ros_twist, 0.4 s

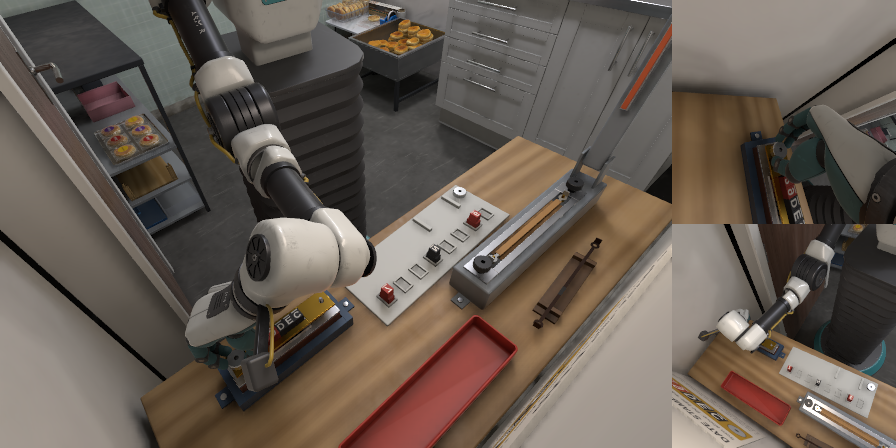R 555 -329 77, 0 0 -100, -50 -87 0, 19, tips 15 30 124, 24 64 126, 6 64 125, -10 43 56, -22 42 51. Base. Camera 819 -276 551, -62 28 -73, 48 88 -8

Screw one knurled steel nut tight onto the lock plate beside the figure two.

twist: {linear: {x: 0.000, y: -0.002, z: 0.005}, angular: {x: 0.00, y: 0.01, z: 1.28}}
gripper: {position: 0.028}
thumb: {thumb_x: 0.001, thumb_y: -0.040, thumb_z: 0.006}
index: {index_x: 0.001, index_y: 0.030, index_z: 0.005}
middle: {middle_x: 0.000, middle_y: 0.026, middle_z: 0.005}
ring: {ring_x: 0.000, ring_y: 0.000, ring_z: 0.000}
little: {little_x: 0.000, little_y: 0.000, little_z: 0.000}
cmd_vel: {linear: {x: 0.000, y: 0.000}, angular: {z: 0.000}}
